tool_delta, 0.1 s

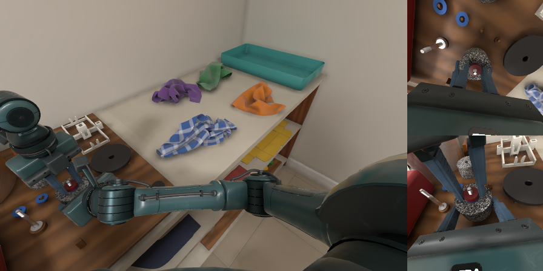R -314 435 268, -75 52 40, 47 0 88, 73. L -326 396 275, 1 100 0, 49 0 87, 28. Base. Camera 1329, 0 66 75, 100 0 0

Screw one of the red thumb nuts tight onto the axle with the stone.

R500500500500500500490 L500500500500500560472
